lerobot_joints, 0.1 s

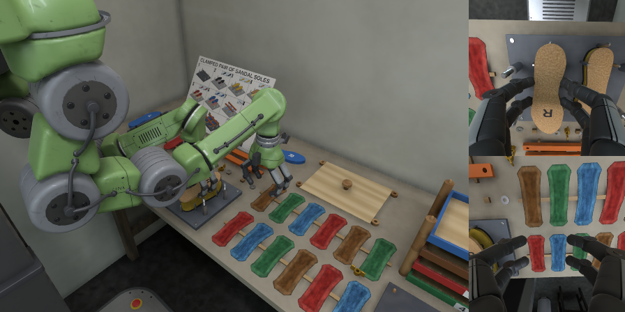R joints 10 -26 86 48 128 137 -151, 468 -264 125, 1 0 -100, -1 -100 0, 57, tips 18 -36 138, 18 37 137, -18 37 137, -18 -37 137. L joints -42 0 27 87 117 152 69, 381 -76 67, 0 0 -100, 0 100 0, 36, tips 18 27 146, 18 -26 145, -18 -30 146, -18 30 146. Torso joints 739. Base. Camera -74 -647 709, 59 55 -59, 67 -74 -1
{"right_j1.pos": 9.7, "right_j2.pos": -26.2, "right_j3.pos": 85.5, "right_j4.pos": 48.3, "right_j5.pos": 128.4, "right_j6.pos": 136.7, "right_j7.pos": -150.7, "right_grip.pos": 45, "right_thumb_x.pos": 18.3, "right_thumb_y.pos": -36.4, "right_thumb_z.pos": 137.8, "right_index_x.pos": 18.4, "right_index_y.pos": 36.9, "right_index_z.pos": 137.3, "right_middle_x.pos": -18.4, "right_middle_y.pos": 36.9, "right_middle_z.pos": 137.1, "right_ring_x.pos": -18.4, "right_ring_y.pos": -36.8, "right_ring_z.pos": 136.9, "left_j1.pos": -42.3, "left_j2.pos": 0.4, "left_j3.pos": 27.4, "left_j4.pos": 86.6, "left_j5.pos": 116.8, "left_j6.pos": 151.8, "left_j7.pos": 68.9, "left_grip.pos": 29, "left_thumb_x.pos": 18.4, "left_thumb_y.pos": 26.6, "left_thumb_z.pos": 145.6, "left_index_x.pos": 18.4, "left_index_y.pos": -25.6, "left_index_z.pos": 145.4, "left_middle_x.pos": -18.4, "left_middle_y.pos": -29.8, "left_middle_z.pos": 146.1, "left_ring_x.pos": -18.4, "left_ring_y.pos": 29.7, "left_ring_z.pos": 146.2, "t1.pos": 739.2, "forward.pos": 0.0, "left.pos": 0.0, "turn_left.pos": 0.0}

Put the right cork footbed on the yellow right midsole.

{"right_j1.pos": 9.7, "right_j2.pos": -26.2, "right_j3.pos": 85.5, "right_j4.pos": 48.3, "right_j5.pos": 128.4, "right_j6.pos": 136.7, "right_j7.pos": -150.7, "right_grip.pos": 45, "right_thumb_x.pos": 18.3, "right_thumb_y.pos": -36.4, "right_thumb_z.pos": 137.9, "right_index_x.pos": 18.4, "right_index_y.pos": 37.3, "right_index_z.pos": 137.5, "right_middle_x.pos": -18.4, "right_middle_y.pos": 37.0, "right_middle_z.pos": 137.0, "right_ring_x.pos": -18.4, "right_ring_y.pos": -37.1, "right_ring_z.pos": 137.2, "left_j1.pos": -42.2, "left_j2.pos": 0.7, "left_j3.pos": 26.9, "left_j4.pos": 86.6, "left_j5.pos": 117.0, "left_j6.pos": 151.5, "left_j7.pos": 69.5, "left_grip.pos": 17, "left_thumb_x.pos": 18.5, "left_thumb_y.pos": 18.3, "left_thumb_z.pos": 143.0, "left_index_x.pos": 18.4, "left_index_y.pos": -14.3, "left_index_z.pos": 141.9, "left_middle_x.pos": -18.4, "left_middle_y.pos": -14.3, "left_middle_z.pos": 141.8, "left_ring_x.pos": -18.4, "left_ring_y.pos": 13.9, "left_ring_z.pos": 141.9, "t1.pos": 739.2, "forward.pos": 0.0, "left.pos": -0.1, "turn_left.pos": 0.0}
